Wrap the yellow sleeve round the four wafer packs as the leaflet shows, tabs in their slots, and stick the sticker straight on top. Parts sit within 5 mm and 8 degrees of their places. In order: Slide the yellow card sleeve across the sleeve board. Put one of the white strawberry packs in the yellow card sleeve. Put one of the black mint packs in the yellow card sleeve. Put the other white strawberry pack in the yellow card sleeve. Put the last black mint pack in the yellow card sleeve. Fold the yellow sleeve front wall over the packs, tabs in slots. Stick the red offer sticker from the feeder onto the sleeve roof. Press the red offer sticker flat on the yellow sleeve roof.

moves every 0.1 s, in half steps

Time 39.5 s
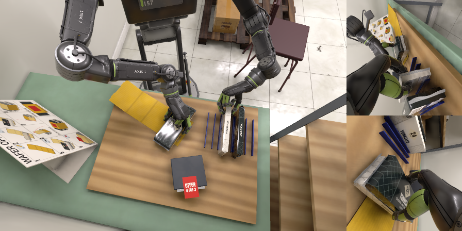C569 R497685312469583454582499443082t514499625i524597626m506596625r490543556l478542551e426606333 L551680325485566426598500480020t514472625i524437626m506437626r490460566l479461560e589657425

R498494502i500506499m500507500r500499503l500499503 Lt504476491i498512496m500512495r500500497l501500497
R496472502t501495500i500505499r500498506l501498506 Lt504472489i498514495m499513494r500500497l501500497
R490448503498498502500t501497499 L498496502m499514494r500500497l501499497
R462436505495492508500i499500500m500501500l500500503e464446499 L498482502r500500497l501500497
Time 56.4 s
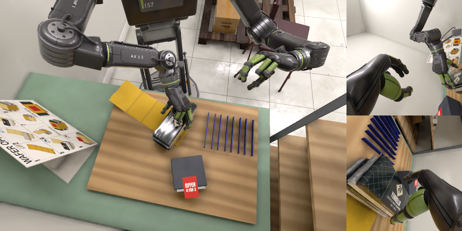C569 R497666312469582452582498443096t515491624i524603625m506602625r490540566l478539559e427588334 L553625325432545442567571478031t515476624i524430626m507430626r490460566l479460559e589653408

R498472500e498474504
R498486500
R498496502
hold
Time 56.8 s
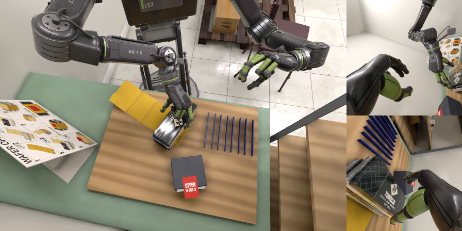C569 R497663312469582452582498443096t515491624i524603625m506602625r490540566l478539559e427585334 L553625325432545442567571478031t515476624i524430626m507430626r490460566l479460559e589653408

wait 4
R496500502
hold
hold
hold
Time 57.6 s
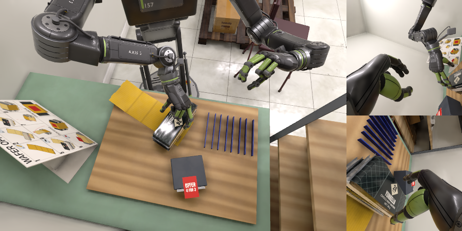C569 R497663312469582452582498443096t515491624i524603625m506602625r490540566l478539559e426585334 L553625325432545442567571478031t515476624i524430626m507430626r490460566l479460559e589653408

Re490520497
Re474552494
R498498502e468576496
R498498502e468580500 Le500500498
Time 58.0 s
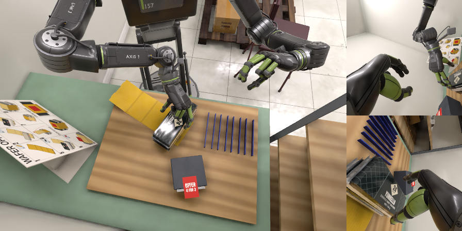C569 R497663312469582452582498443096t515491624i524603625m506602625r490540566l478539559e422595333 L553625325432545442567571478031t515476624i524430626m507430626r490460566l479460559e589653408

Re474584504
Re477580508
Re483578511
Re487580515
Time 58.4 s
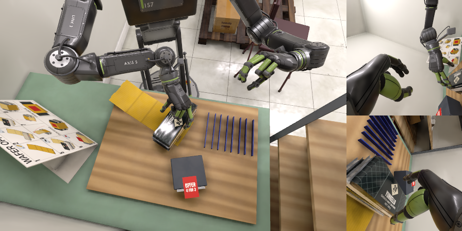C569 R497663312469582452582498443096t515491624i524603625m506602625r490540566l478539559e417612335 L553625325432545442567571478031t515476624i524430626m507430626r490460566l479460559e589653408

R500496504e491580519
Re496578524
R498500502500498500500e500578528
Re506574531
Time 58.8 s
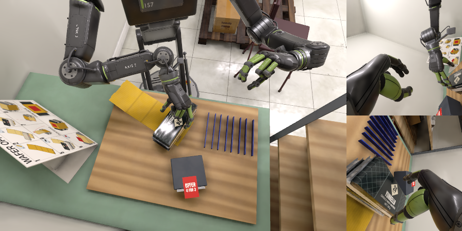C569 R497663312469582452582498443096t515491624i524603625m506602625r490540566l478539559e416630340 L553625325432545442567571478031t515476624i524430626m507430626r490460566l479460559e589653408

R500498502e512574535
Re512554527
hold
R498498502
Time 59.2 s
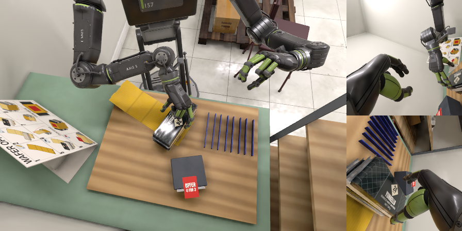C569 R497663312469582452582498444096t515491624i524603625m506602625r490540566l478539559e418641345 L553625325432545442567571478031t515476624i524430626m507430626r490460566l479460559e589653408

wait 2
Li500499500
Lt500506502i499492502m499507495
Lt499519502i496479502m498521480
Lt500529500i495472500m499524465
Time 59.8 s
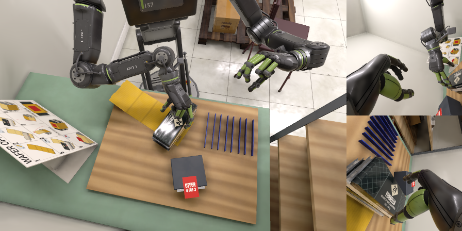C569 R497663312469582452582498444096t515491624i524603625m506602625r490540566l478539559e418640345 L553625325432545442567571478043t514488626i522414628m504446612r490460566l479460559e589653408

Lt501528497i495474496m501516459
Lt501518496i495485496m501506474
Li496494498m501501486
Lm500500494
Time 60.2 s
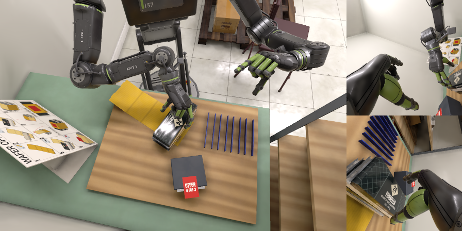C569 R497663312469582452582498444096t515491624i524603625m506602625r490540566l478539559e418640345 L553625325432545442567571478071t515511623i516394624m506456577r490460566l479460559e589653408

Li499500500
Lt500501500
Ri499500500m500495500
Rt500499500i496501500m499476495
Rt500497499i493502499m499451476
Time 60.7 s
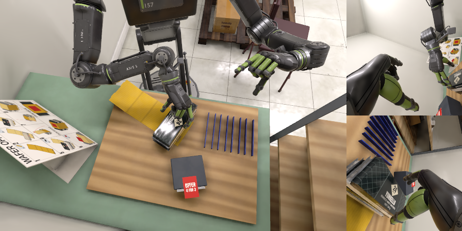C569 R497663312469582452582498443092t515491624i523603625m506593625r490540566l478539559e418640345 L553625325432545442567571478072t515513623i515394624m506456574r490460566l479460559e589653408

Rt500497499i493502499m500452458
Ri495502499m501471457
Rm501490474
hold
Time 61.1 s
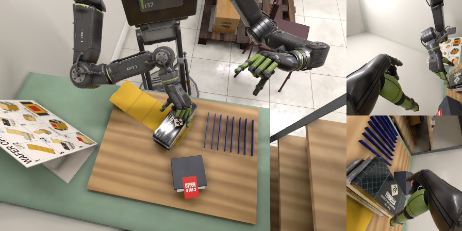C569 R497663312469582452582498443071t515488623i515605624m506545577r490540566l478539559e418640345 L553625325432545442567571478072t515513623i515394624m506456574r490460566l479460559e589653408

Rm500499497
hold
R496494506504500496500 L492504503498502496500t500486502i500507502
R491480519517496491500 L471522506491504487500t500482502i500511502
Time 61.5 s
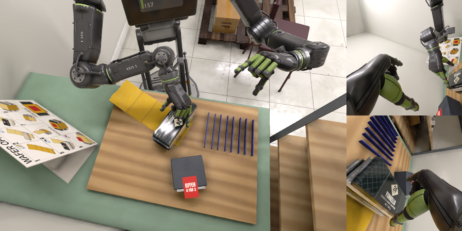C569 R497663313470583453582498444071t515488623i515605624m506544575r490540566l478539559e417640345 L553625325433546442567570477068t515510623i515396624m506456574r490460566l479460559e589653408

R486466533529492484500 L449544508484508475500t500484501i500512501
R481452545542490477500 L427564511477510464500t500488500i500511500
R478446553550486474500 L417574514471512458500t500487500i500510500
R478444557552486472500 L413580516471514456500t500486500i500511500
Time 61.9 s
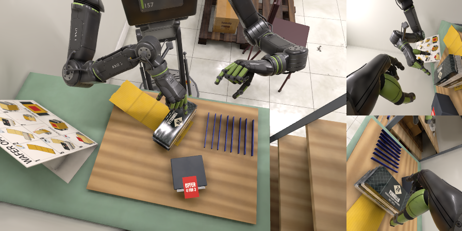C569 R494654322487597478587501450071t515488623i515605624m506544575r490540566l478539559e410639346 L539639327440552439580547462040t515490625i515412626m506456574r490460566l479460559e586657409

R478444557554486472500 L415580516471514456500t500488500i500511500
R478446557556488472500 L419578516471514458500t500491500i500511500
R472448556556490472500 L427570515475512462500t500492500i500512500
R462452557558494476500 L445550510482510473500t500491500i500513500
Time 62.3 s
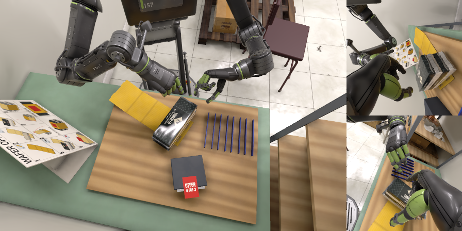C569 R490643336507598518591501459071t515488623i515605624m506544575r490540566l478539559e403639348 L521656329451556433584510447020t515476625i516426626m506456574r490460566l479460559e581661410

R451456561560500480500 L463530507487506483500t500490500i500513500
R439464564561508486500 L482514505495502492500t500499499i500504499
R423474565561516490500 Lt500490497i501511497m500500499r500499499l500500499
R409488560557524494500 Lt500496500i500505500m501500500r500499500l500501500
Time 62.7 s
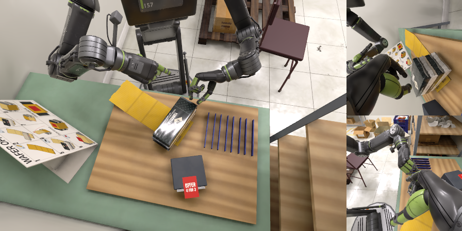C569 R477634351520580557589509456071t515488623i515605624m506544575r490540566l478539559e391642357 L517661330454556431583500445006t515468624i516438625m506456574r490460566l479460559e580662410

R404500551550530498500 Lt500499501i500502501
R413514538538532501500 Lt500500501i500500501m500500501r500500501l500500501
R424522525526530502500 Lt500492498i501509497m500500499r500500499l500500499
R432526519520528501500 Lt500499500i500501500m499500500r500501500l501500500
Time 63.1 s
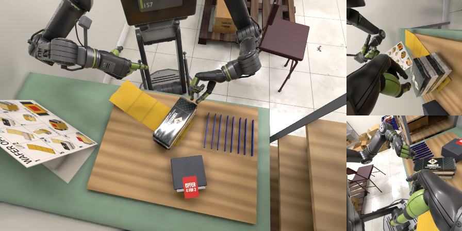C569 R458636359536561571577522441071t515488623i515605624m506544575r490540566l478539559e369640379 L516661330454556431583501445000t515464624i516444625m506456574r490459566l478461559e580662410

R439528516516528501500e458502603
R441532512512528499500e495542602 L502498502m500500501r500500501l500500501
R441536510510528499500e521562600
R437544507510532499500e537566603 Li500499500
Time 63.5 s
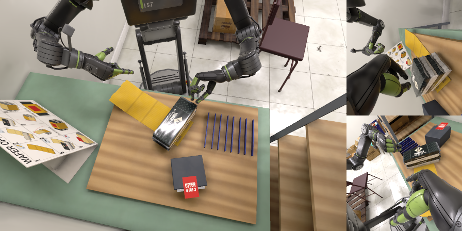C569 R445643361552553566563528428071t515488623i515605624m506544575r490540566l478539559e365646402 L516661330454556431583501445000t515465624i516443625m506456574r490460566l479461560e580661410

R425562505508540495500e547560622
R414580500505544490500e555550630
R414590496501546488500
R418594492499546486500
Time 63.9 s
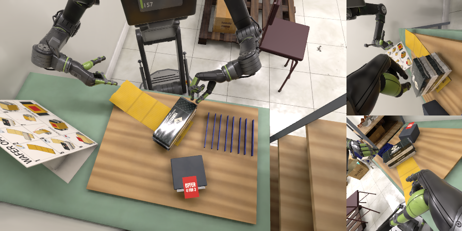C569 R428659360575546547538528412071t515488623i515605624m506544575r490540566l478539559e376657429 L516661330454556431583501445001t515465624i516442625m506456574r490460567l478461560e580662410

R422594490499544486500
R432586491497540488500
R452566493499532492500
R470542496498520494500
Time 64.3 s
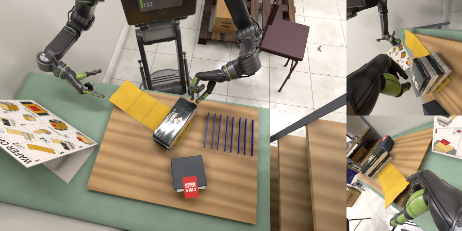C569 R413676357590539522513524404071t515488623i515605624m506544575r490540566l478539559e388661441 L516661330454556431583501445001t515465624i516442625m506456574r490460567l478461560e580662410

R488520497500510498500
R498506500
R502500500500500500500
hold
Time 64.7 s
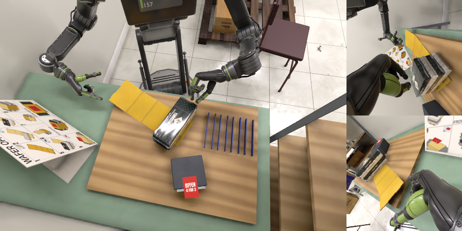C569 R412679356591538518509524403071t515488623i515605624m506544574r490540566l478539559e390662442 L516661330454556431583501445001t515465624i516442625m506456574r490460567l478461560e580662410

hold
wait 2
R504496498 L504500500
hold
R504498500 L504500500
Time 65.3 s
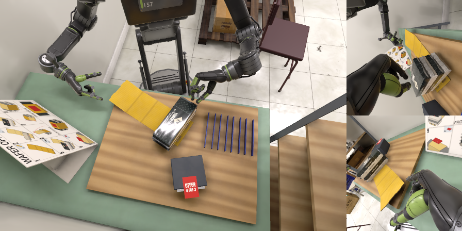C569 R412679356591537518510524403071t515488623i515605624m506544575r490540566l478539559e390662442 L517661330454556431583501445001t515465624i516442625m506456574r490460567l478461560e580661410

hold
hold
R502502500 L500500500
R504522502 L494512494500502500500
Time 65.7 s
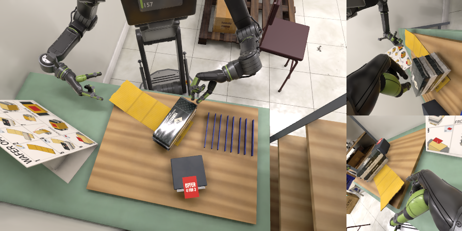C569 R412679356591537518510524403071t515488623i515605624m506544574r490540566l478539559e390662442 L517661330454556431583501445001t515465624i516442625m506456574r490460567l478461560e580661410

R510540503 L487524487
R520542503500502502500 L485530485500502498500
R530532506 L485530487502502498500
R539516509 L490522493502502500500
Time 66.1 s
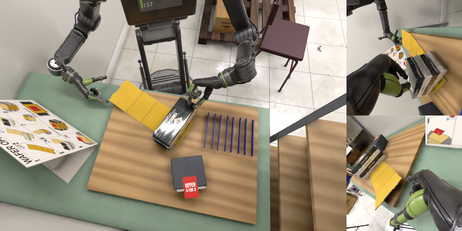C569 R416688357591538518509524403071t515488623i515605624m506544575r490540566l478539559e394664443 L514667327453557433582500443001t515465624i516442625m506456574r490460567l478461560e577663408

R543496509498500502500 L498514498
R536468505496496504500 L502512500
R526442498491492507500 L500512502
R527422492485488513500
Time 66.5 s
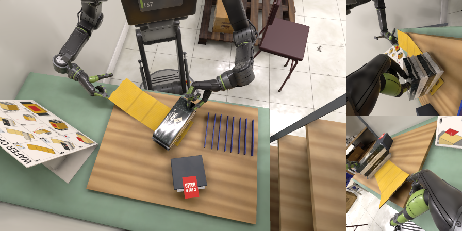C569 R424682358589541519511521403071t515488623i515605624m506544575r490540566l478539559e395663445 L513670327453557433582501443001t515465624i516443625m506456574r490460567l478461560e576663409

R535410487481484517500 Li500499500
R546406479477480518500e467502456 L502506500
R556408472474478520500e463506435
R565412467472476520500i501501500e456504413 Lt500499500i499498501
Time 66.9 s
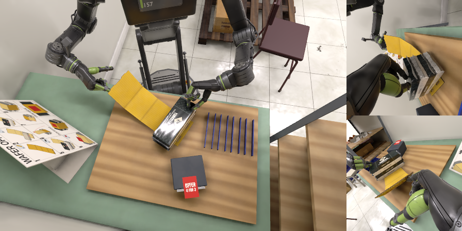C569 R431665355581555522521508403071t515488623i514605624m506544574r490540566l478539559e388663436 L513670327453557433582501443000t515465624i516443625m506456575r490460567l478461560e576664409

R571420463472476520500e456498395
R575428457474478520500e459492375 Li499497501
R580436454474480520500e466482361
R584446450474480520500e481476350
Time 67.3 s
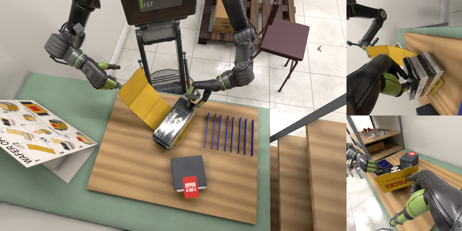C569 R449647345564573522540492409071t515488623i515605624m506544574r490540566l478539559e379661409 L513670327453557433582501443000t515464624i516442625m506456575r490460567l478461560e576663409

R588454448474478520500e503472348 Lt500501500
R590464446474478520500e529472354
R590472444474480520500e548476367
R584482450477482516500e562484392
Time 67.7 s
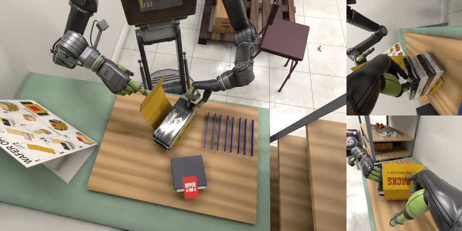C569 R468640333548586516556483419071t515488623i515605624m506544574r490540566l478539559e385655377 L513670327453557433582501443001t515465624i516442625m506456575r490460567l478461560e576663409

R575492455479484515500
R569502459481484515500i501502500 Li499497501
R565510463481486513500
R554518468483488511500
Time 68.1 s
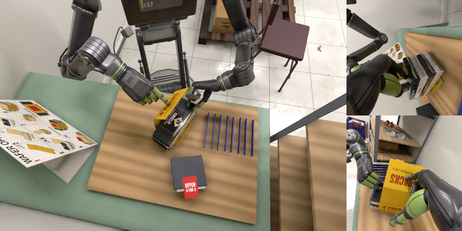C569 R483640323537593508567479429072t515488623i516606623m506544574r490540566l478539559e398652361 L514670327453557433582501443001t515465624i516441626m506456575r490460567l478461560e576664409

R546524475485488511500i500501500 Li500498500
R540530479485488509500
R536534481487490509500i500499500
R533540482487490509500
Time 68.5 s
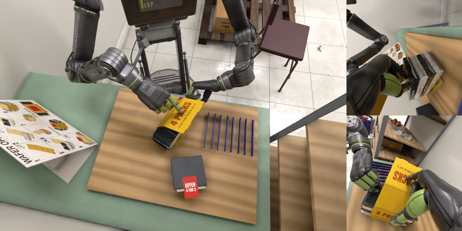C569 R492647318529596500575477437072t515488623i516608623m506544574r490540566l478539559e405652358 L513670326453557433582501443001t515465624i516441625m506456575r490460567l478461560e576664409

R529544486487490511500i500498501
R523544490489490509500i500498501
R517536493489492507500i500496501
R508520497
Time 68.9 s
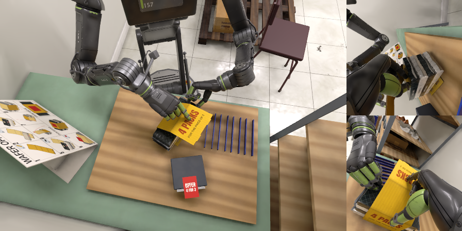C569 R497656315523597494580477445072t515488623i515608623m506544574r490540566l478539559e408654358 L514670326453557433582501443001t515465624i516441625m506456575r490460567l478461560e576664409

R500506500i500495502 Li500499501
R498500502
hold
Ri500499501 Li500499500
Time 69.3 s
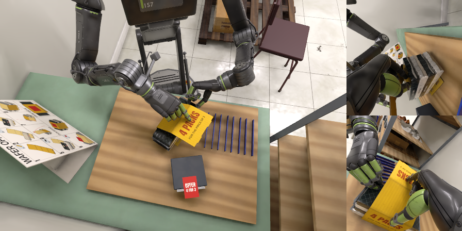C569 R497657314523597493581477446072t515488623i515606624m506544574r490540566l478539559e408654359 L514670327453557433582501443001t515465624i516441626m506456575r490460567l478461560e576664409

Rt500497499i501504499m500501505r500500501
Rt499489495i503514493m499510522r499501515l501499506
Rt500482489i504518489m498545539r497525542l499506528
Rt499480486i504517488m498577529r496565545l494539544 Li500499500
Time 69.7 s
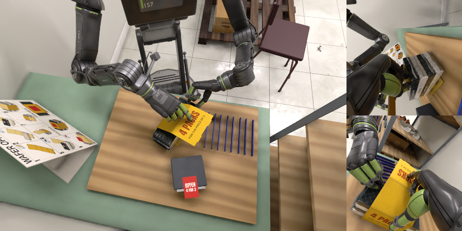C569 R497657315523597493581477445094t515478618i518618618m505556600r489543586l480538570e408654359 L513670327453557433582501443001t515465624i516441626m506456575r490460567l478461560e576664409

Ri503510492m499574508r498587519l488576524
Rt500494494i502506494m500546493r500565496l491577495 Li500499500
Rt501498497m500517493r501532488l497543483
Rt501499498m500506496l501514487
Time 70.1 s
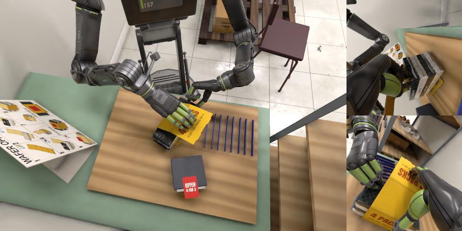C569 R497657314523597493581477445096t515464607i521629608m504630609r487629606l468620589e408654359 L513670326452557433582501443001t515465624i516441625m506456575r490460567l478461560e576664409

Rr500502498l501505494
Rl501504496 Li500500501
Rt500502502i500497502m501497502r500497502l501499501
R502508500500500502500t500509509i500487510m500486512r500488510l502490510
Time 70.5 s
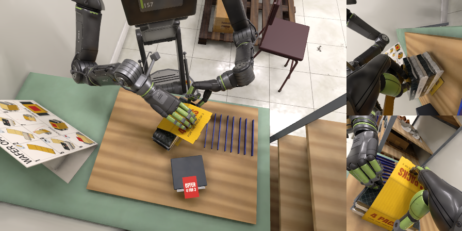C569 R497657314523597493581477445096t515464606i521629608m504633606r487631604l470623586e408654359 L513670327452557433582501443001t515465624i516442626m506456575r490460567l478461560e576664409

R504522498502500502500t500512510
R506530498502500502500t500510508i500490508m500487510r500489509l501496504 L498508502i500499500
R506530498502500504500t500507504r500495503l500498502
R504530498502500504500t500499500i500499500m500497500r500497502l500499501
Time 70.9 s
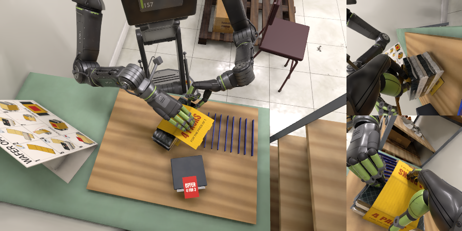C569 R499663314521598494581479445096t515476617i521616618m504620618r487617615l472615594e409656360 L513670327452556433582501443001t515465624i516442626m506456575r490460567l478461560e576664409

R504530498502500502500t500499499i500497501m500496501 Li500499500
R504530496504500502500t500503500i500494502m500495501
R504530496504500504500t500506502i500494503m500494503
R504526498505500510500t500507502 Li500499500
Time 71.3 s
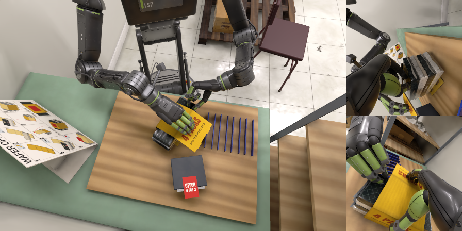C569 R500669313519598496582482445096t515479618i521612620m504615619r487616616l472614596e410657361 L513670327452556433582501443001t515465624i516442626m506456575r490460567l478461560e576664409

R504520500511500519500t500505502
R502516498516500523500t500495498i500504498m500502499
R502514498516500523500t500495498i501506497m500503499
R502512500515500521500t500496499
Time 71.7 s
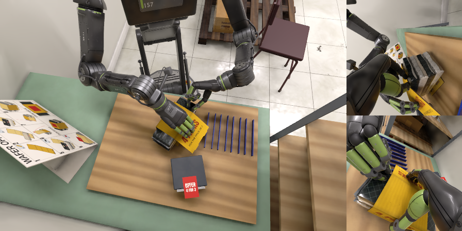C569 R500674313503600506583501444096t515479617i521615619m504616619r487616616l472614596e416654356 L513670327452556433582501443001t515465624i516442625m506456575r490460567l478461560e576664409

R500512502515500521500i500503499m500501500
R498512502515500519500i500500501
R496514502513500519500i500498501m500499501
R496514502513500521500i500498501m500498502
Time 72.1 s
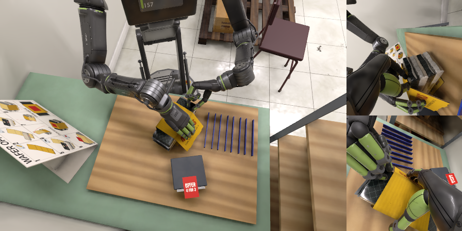C569 R500676313489598516582518445096t515478618i521617618m504618619r487617616l472614596e422650351 L513670327452556433582501443001t515465624i516441625m506456575r490460567l478461560e576664409

R498512502515500521500m500497502
R498508502511500513500i500498501
R498504502m500497501r501500500
R496502502500500502500m500497501
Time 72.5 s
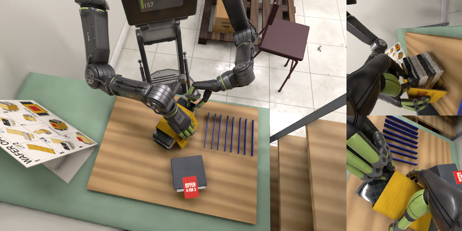C569 R499678313480595522579530447096t515478618i521616618m504617620r487616616l472614596e426648349 L513670326452556433582501443001t515465624i516441625m506456575r490460567l478461560e576664409

Rm500497501
Rm500497501
R498496502m500496501r499500500
R502488498498502498500i499498501
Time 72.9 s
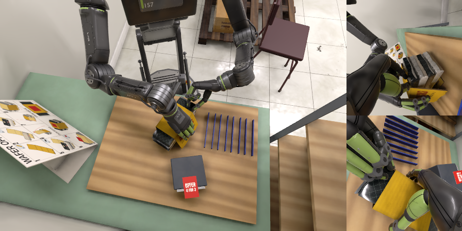C569 R499678314479595522579530446096t515478618i521615619m504617620r488616616l472614596e426648349 L513670327452556433582501443001t515465624i516441625m506456575r490460567l478461560e576664409

R502482498498502496500
R498484502498500496500i499499500
R492492505498500496500 Li500501500
R494496506498500498500
